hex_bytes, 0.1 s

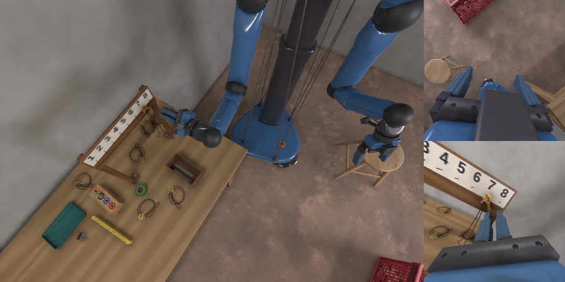R -242 722 414, -84 7 54, 38 -64 67, 13. L 554 846 239, 5 92 -38, -99 0 -13, 94. Base. Camera 1102, -7 93 37, 100 8 0

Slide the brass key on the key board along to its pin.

7C77C78937C9814804DBD800800800800800800000800800800
